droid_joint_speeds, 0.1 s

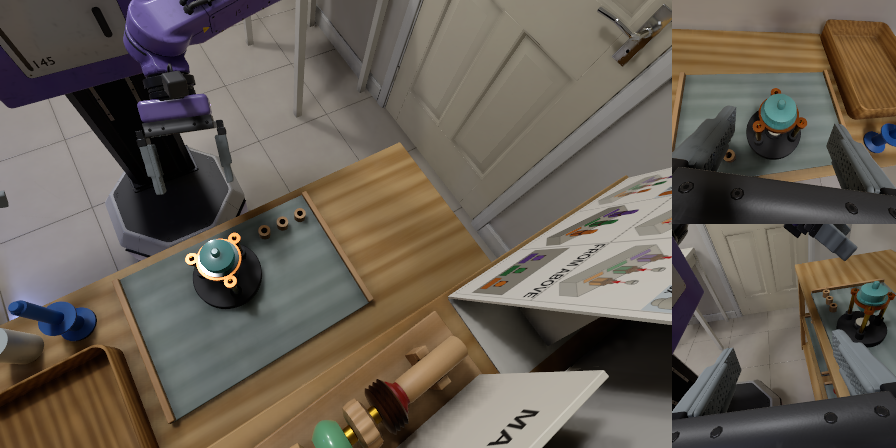R joints 139 99 48 134 -15 -72 134, 352 -170 263, 1 92 -40, 100 1 5, 94. L joints 123 50 73 135 38 80 59, 490 90 267, 76 -18 -62, -23 -97 0, 94. Torso joints 666. Camera 822 87 781, -29 29 -91, 49 86 12

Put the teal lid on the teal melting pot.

[0.00, 0.01, 0.00, 0.01, 0.00, 0.00, 0.01, 0.00, 0.01, 0.00, 0.01, 0.03, 0.00, 0.02, 0.01, 0.00, 0.000]
